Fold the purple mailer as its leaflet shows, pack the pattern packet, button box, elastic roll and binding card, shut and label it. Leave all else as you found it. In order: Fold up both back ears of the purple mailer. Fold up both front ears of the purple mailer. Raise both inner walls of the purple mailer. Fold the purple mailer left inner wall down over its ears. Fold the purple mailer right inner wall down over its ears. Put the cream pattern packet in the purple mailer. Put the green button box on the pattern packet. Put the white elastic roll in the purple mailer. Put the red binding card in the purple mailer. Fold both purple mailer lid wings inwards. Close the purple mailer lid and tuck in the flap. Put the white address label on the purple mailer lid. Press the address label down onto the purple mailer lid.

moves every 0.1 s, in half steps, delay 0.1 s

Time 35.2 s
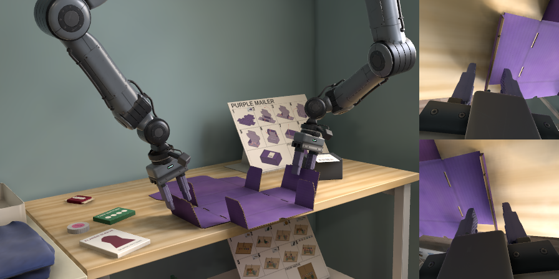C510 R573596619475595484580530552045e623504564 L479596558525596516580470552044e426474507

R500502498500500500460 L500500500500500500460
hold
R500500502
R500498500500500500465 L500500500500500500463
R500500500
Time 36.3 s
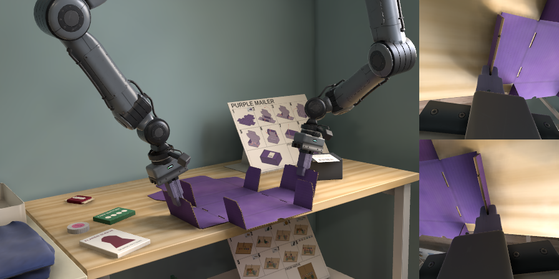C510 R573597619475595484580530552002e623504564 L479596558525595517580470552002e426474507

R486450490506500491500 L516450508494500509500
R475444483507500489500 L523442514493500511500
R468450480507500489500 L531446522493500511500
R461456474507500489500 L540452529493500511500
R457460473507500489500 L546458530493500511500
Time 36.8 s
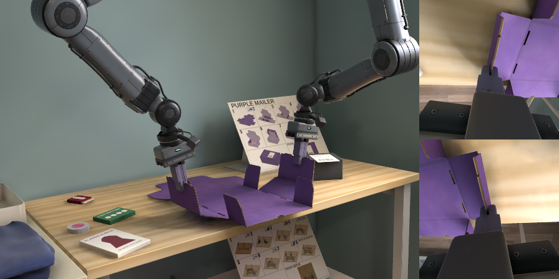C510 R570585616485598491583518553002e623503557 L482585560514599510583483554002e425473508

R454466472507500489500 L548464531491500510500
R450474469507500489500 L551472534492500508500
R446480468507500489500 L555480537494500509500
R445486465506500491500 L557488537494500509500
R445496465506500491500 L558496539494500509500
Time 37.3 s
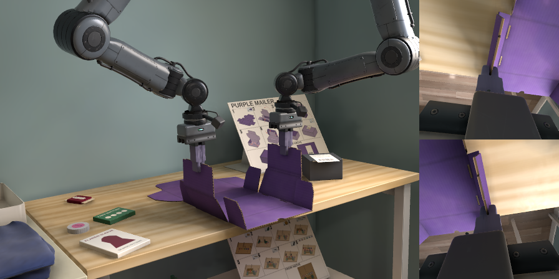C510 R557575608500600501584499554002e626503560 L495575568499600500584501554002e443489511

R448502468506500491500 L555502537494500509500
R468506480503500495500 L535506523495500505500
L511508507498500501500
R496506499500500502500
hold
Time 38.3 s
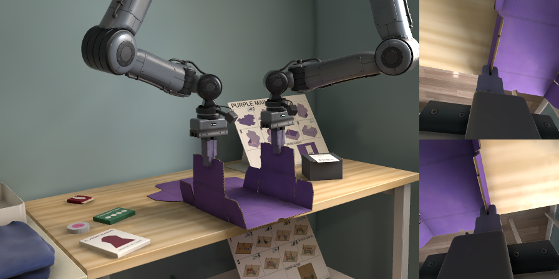C510 R555575607500600500584500555002e625503559 L497574570499600500584501555002e445490509

R537484526489502518500 L462484455510502484500
R489470493492498516500 L500468451506500493500
R451478467492498515500 L541478444504500501500
R421498453492498515500 L567502441502500507500
R413514451494496515500 L582518438500500508500
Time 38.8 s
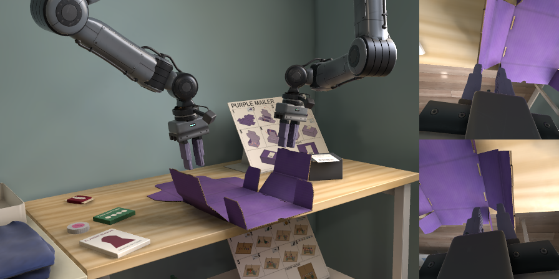C510 R558571610482598490581521554026e602503544 L492571556509599508583488554026e427471502

R412526449496496516500 L579528440498500510500e549552508
R414540449494496517500e539502518 L574536444499500510500
R422552451493496519500 L573546448499500510500
R425562452493496519500 L571550448499498510500
R433568456496498517500 L572550452499498510500
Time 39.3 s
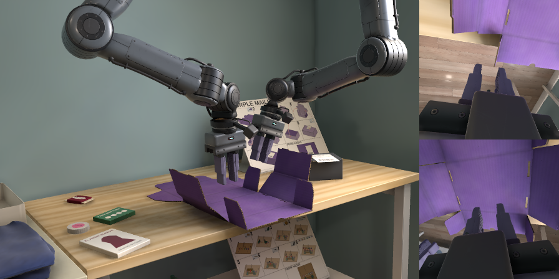C510 R534579596468593483575536556026e610503548 L513579540501600507584495554026e442485503

R432570458496498517500 L547534471
R434568459496496516500 L517512490
R453544474497498512500
R484516492
R502502500
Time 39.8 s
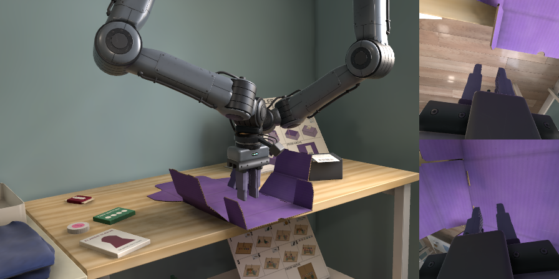C510 R517596585456587478567548556026e605505555 L523586533496600507584499554026e454492504

hold
hold
hold
R494514499500500500474 L500506502500500500474
R490524499 L497510503
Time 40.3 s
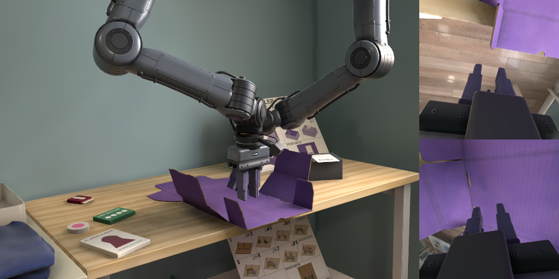C510 R518596585456587478567549556026e605505555 L523586533497600506584499555026e454492504

R488528499500498500500 L497512503
R488528499 L497512503
R488526499 L497510503
R490528499 L497510505
R496536501
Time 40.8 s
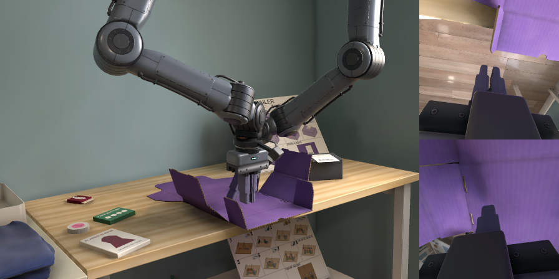C510 R514604585456587477567549556000e600505559 L523589534497600506584499555001e455492504

R501540502 L500502500500498500500
R503526503
R504516501 L498500500
hold
hold
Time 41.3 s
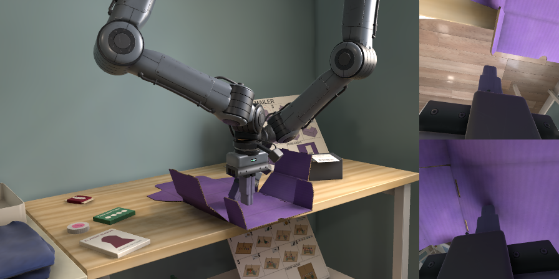C510 R514609585455586476566549556000e597505563 L522590534496600506583499555000e455492504

L500520500
L498538501
L497540503
L497532505
L493518513e498504508
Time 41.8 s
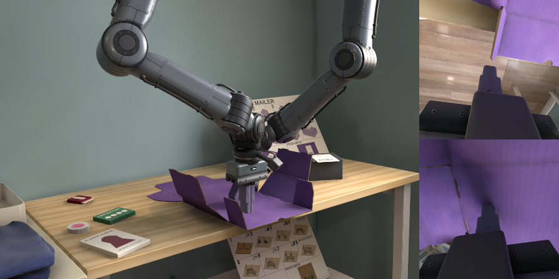C510 R514609585456586476566550556000e597505563 L522598535496600506583500555000e458493503

L487502519
L484484523
L481470528
L474464539
L467464549
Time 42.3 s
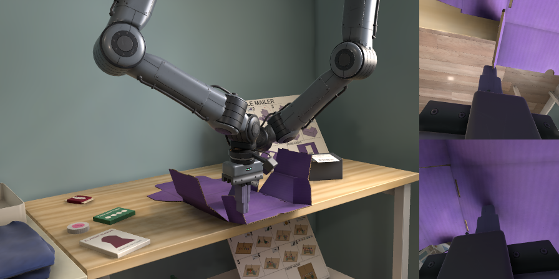C510 R514609585455586476566550556000e597505563 L519596539497600506584500555000e454493504

L460470560
L456480567
L454496569
L455502565
L457478549505500503500e472492512
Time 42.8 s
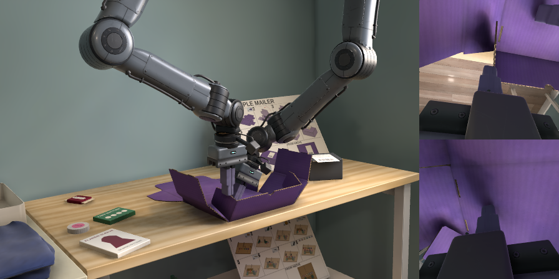C510 R514609585455586476566549556000e597505563 L510589553497600506583499555000e448490505

L457450541511500507500e450484525
L449462555512500509500
L444488576510500509500
L440502590511500507500
L440504590511500507500
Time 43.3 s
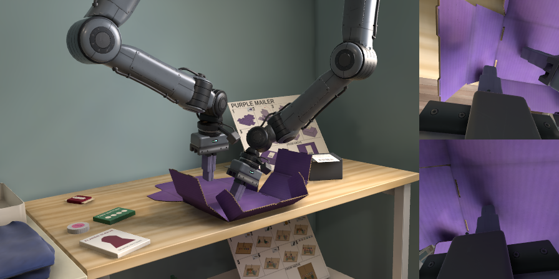C510 R514609585455586476566550556000e597506563 L497582569491599514584500555000e441488509

L440502590513500507500
L442502592513500507500e497508530
L442506591511500507500e499512535
L444510591509500506500
L450520591509500506500
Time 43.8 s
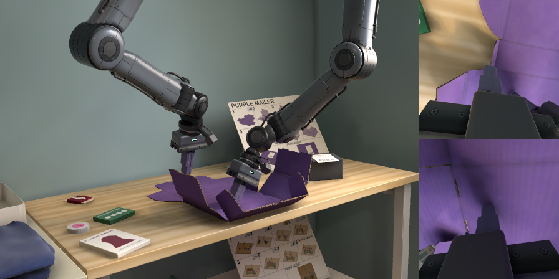C510 R514609585456586476566550556000e597505563 L481584594485596524584500555000e442490515

L459526587507500504500
L478518554
L494506517502500500500
hold
hold
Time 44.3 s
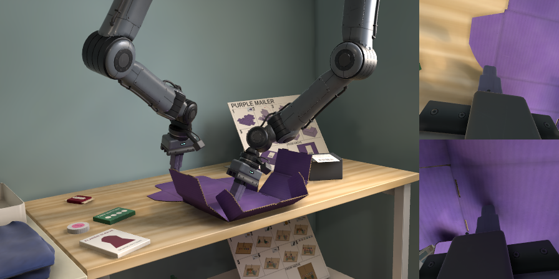C510 R514609585456586476566550556000e597506563 L472588611482594529584499555000e446495524

L504538493
L510570484
L516552479
L514514479
L514490479e490492491
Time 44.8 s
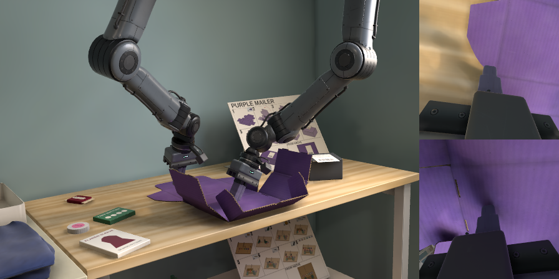C510 R514609585455586476566550556000e597506563 L474598608482594529584499555000e449497525

L519478472
L526470463
L530468456
L533474451
L539482444
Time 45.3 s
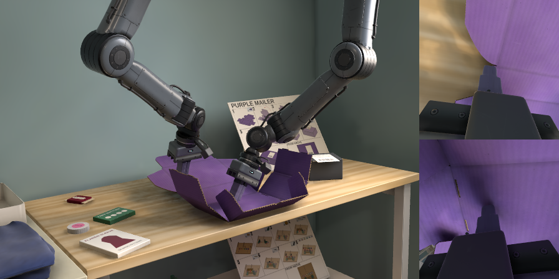C510 R514609585456586476566550556000e597505563 L478591603481593530583499555000e445494521

L539490442
L537500443
L535510445
L531514452e504502499
L518514471
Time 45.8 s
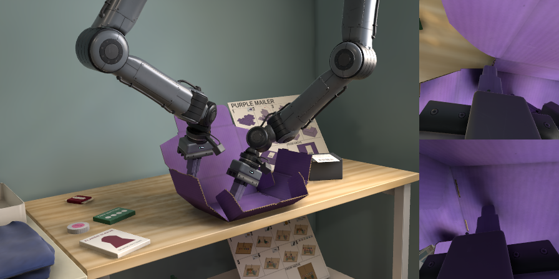C510 R514609585456586476566550556000e597505563 L487587590482594530584499555000e443492518

L505510489
hold
hold
hold
R532486512511488497540 L501510494
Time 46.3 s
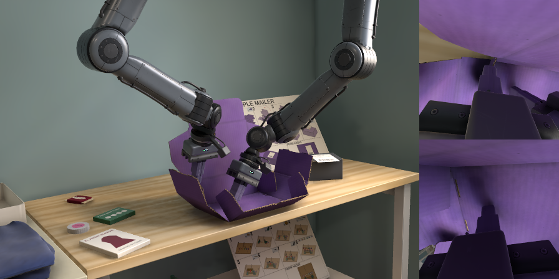C510 R514609585456586476566550556000e597505563 L489588586482594529584499555000e444492518

R560456523522476495540 L507514489
R576438525524470494540 L512516486
R567434521522470493540 L510518486
R551442517522470495540 L510516494
R543454509522470495540 L516514502
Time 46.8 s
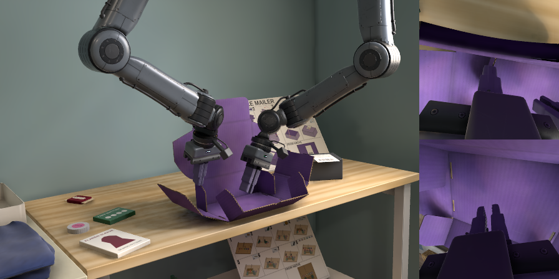C510 R528596591464592484553534578026e617504560 L491590584482594529584499555000e445493518

R536464503522468493538 L520514509
R534468503522470493500 L517514513
R532470504520470493500 L510516509
R532470502520470493500 L507522506
R532472502522470495500
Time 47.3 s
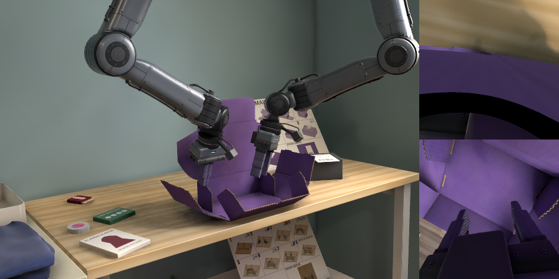C510 R537587591473596493531516594071e628502563 L494590585481594529583500555000e448495520

R538476497522470495500
R538480497520470493500
R537484493520470493500
R539488493522472495500
R542492490522472495500
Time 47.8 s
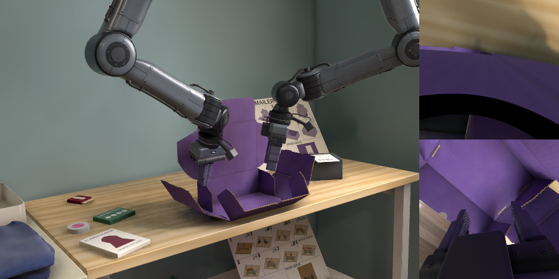C510 R546580590478597507501493600071e644495577 L494590585481594528583500555000e448495520

R542492488522470493500
R541492486520470493500
R542494488520470493500
R542494488522470495500
R542494488522472495500
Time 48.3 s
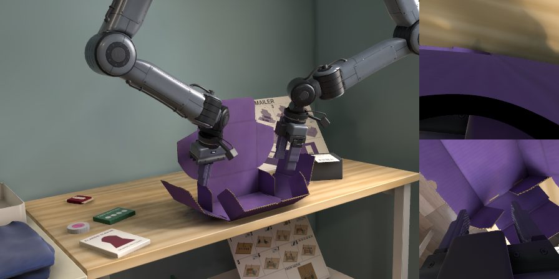C510 R556578587480596519475476594071e649490589 L494590585481594528583500555000e448495520

R543498486520472493500
R536520488518474494500
R529542493516480496500
R511548505507488496500
R491542518499496496500
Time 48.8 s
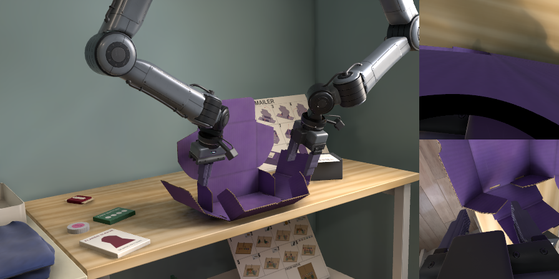C510 R565582584478592531452462579071e647489596 L494590585481594528583500555000e448495520

R480522530489500493500
R475502535484500490500
R471494542481500487500
R468496546479500486500
R467504547479500486500
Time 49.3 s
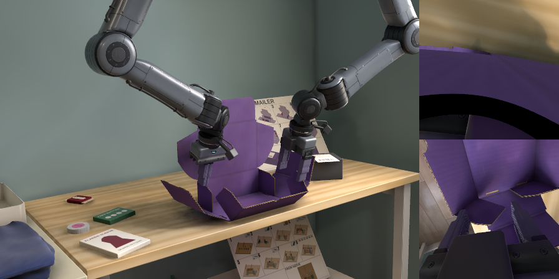C510 R558587592486597519447476581072e644492593 L494590585481594528583500555000e448495520

R470512546479500486500
R473518543481500487500
R477522535484500490500
R482524529489500493500
R488524522495502497500
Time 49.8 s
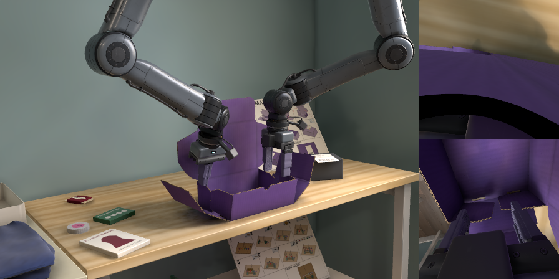C510 R550589602497600503445496583071e630500585 L494590585481594528583500555000e448495520

R497518512498502500500
hold
hold
L493502478
L482488450499502498500
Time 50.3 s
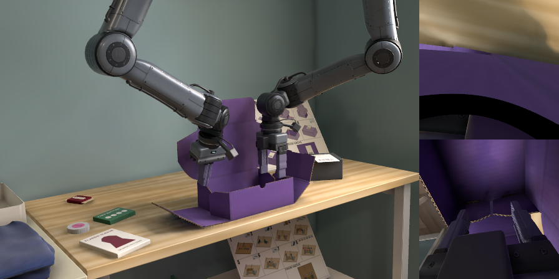C510 R548591605500600499446500584071e625502585 L494590585481594529583500555000e447494519

L479498429
L487520431
R502512500 L506544452e511502490
R500512498 L518552484
R499512498 L533534515
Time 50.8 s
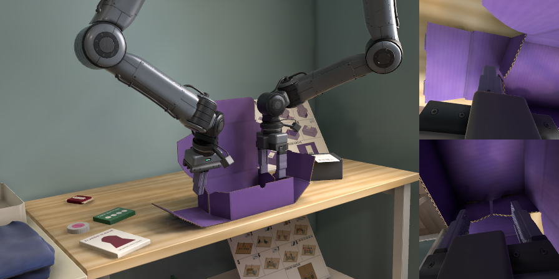C510 R548591605499600500446500584071e625502585 L491594570482594528584500554000e444491513

R497510495 L538512522
R497510495 L525500517
hold
hold
hold
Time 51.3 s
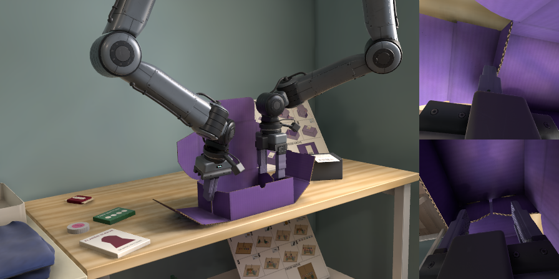C510 R547591605500600500446500584072e624502585 L498598574482594528584500555000e451495516

hold
L497458497501500496538
L486418490504500493500e442466483
L454426476506498491500e422446474
L428456465506498491500
